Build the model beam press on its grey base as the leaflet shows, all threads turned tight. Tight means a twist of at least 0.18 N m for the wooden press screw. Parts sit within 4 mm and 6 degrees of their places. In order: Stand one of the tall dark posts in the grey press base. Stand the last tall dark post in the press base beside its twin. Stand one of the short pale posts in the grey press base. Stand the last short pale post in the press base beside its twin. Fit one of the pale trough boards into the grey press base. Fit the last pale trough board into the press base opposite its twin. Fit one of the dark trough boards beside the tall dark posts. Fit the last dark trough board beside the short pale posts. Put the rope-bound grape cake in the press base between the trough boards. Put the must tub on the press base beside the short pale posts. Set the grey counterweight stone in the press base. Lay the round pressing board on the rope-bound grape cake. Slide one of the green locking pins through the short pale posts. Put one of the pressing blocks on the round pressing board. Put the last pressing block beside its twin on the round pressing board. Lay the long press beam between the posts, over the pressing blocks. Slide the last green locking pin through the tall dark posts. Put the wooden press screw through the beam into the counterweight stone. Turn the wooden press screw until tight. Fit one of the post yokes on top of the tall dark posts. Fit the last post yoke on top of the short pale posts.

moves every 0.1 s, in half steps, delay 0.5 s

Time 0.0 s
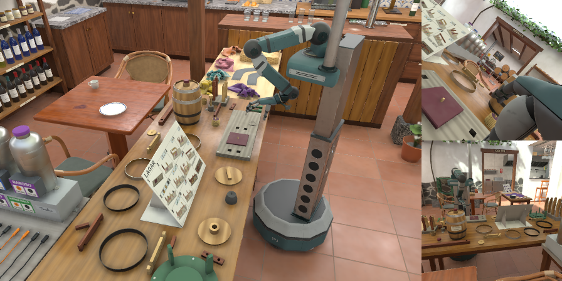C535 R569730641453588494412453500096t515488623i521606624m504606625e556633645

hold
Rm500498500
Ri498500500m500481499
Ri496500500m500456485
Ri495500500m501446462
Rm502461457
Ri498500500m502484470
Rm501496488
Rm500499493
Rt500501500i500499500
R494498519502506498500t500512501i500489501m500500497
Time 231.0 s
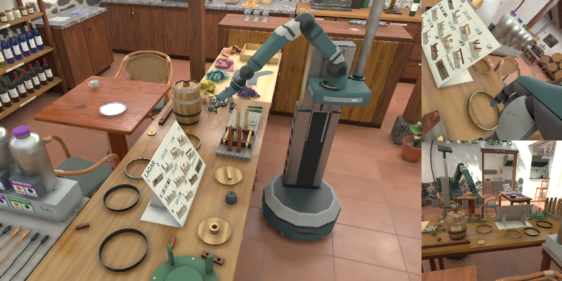C535 R517705611496600499402496479042t515508624i515586625m506544574e613598636

B500500423
R500500502 B500500423
B500500425
B500500428
B500500434
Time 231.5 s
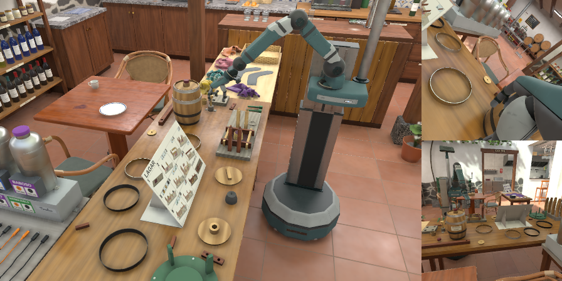C535 R509705651496600500400496504042t515508624i515586625m506544574e609598651

R502498498 B500500441
B500500450
R500500500 B500500459
R500500500 B500500471
R499500498 B500500483
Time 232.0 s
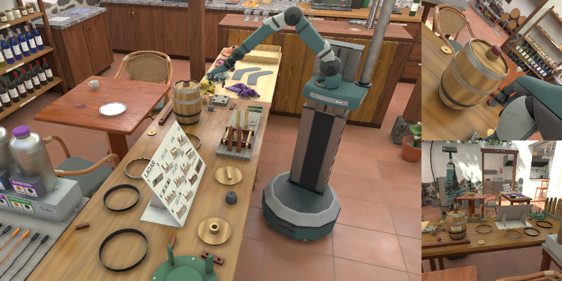C535 R512705697496600501405496531042t515508624i515586625m506544574e608598670

hold
hold
R500500500
hold
hold
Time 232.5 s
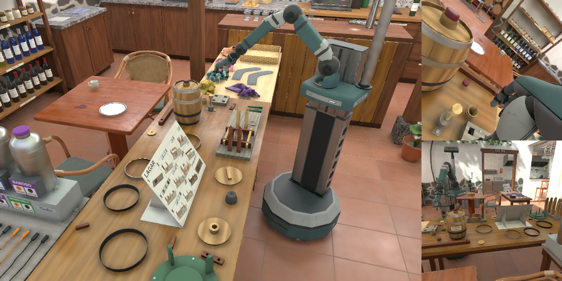C535 R518705719496600502410496544042t515508624i515586625m506544574e609598678

R480534516494508502500
R461568532489518506500
R449584540488522507500
R448586543488522507500
R450586544488522509500
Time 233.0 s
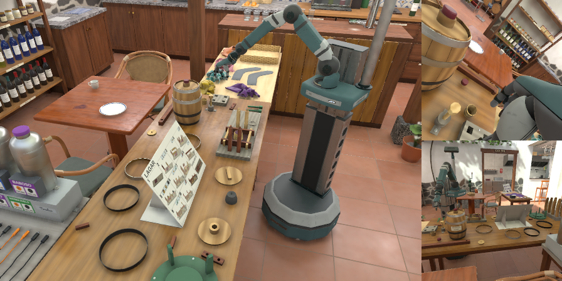C535 R518705719496600502410496544042t515508624i515586625m506544574e609598678

R451586546486522509500
R449588547486522509500
R453584545488522509500
R461572540490518508500
R469554533492514507500
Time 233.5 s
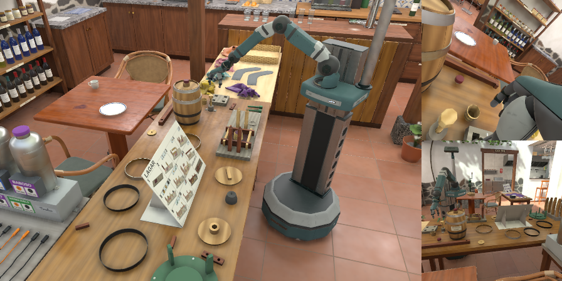C535 R506726728490599491420498560042t515508624i515586625m506544574e596619687

R484530519496508506500
hold
hold
R500500500500500500500
hold
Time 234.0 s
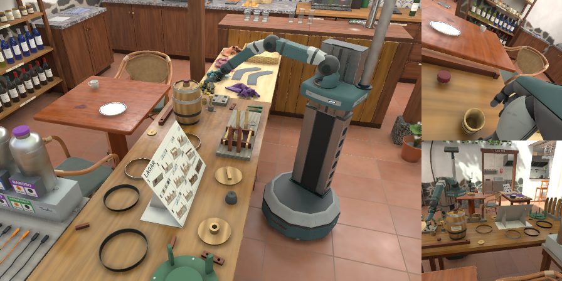C535 R494746739482597483432501574042t515508624i515586625m506544574e589646693

R500500500
R499502498
R488514490500498500500
R477528483500496500500
R482536487
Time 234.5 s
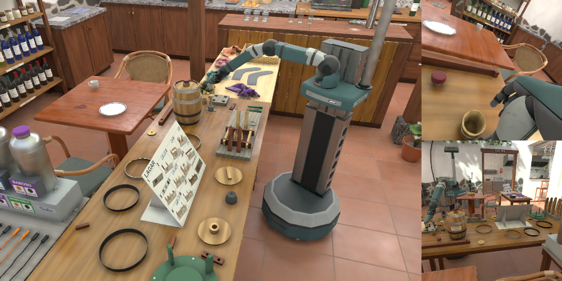C535 R493747740481597483433500574042t515508624i515586625m506544574e589648694

R493536494
R499530498
R500522500
R500512500
hold
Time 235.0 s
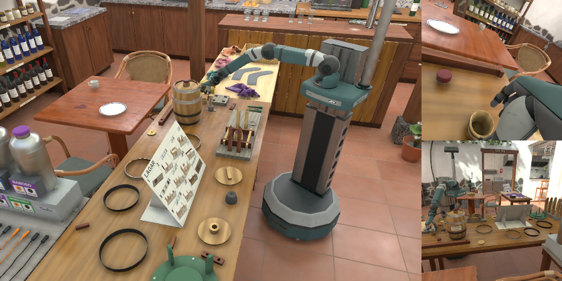C535 R490753737482597482432501573042t515508624i515586625m506544574e587655693

hold
hold
hold
Rt500504500i500495500
hold
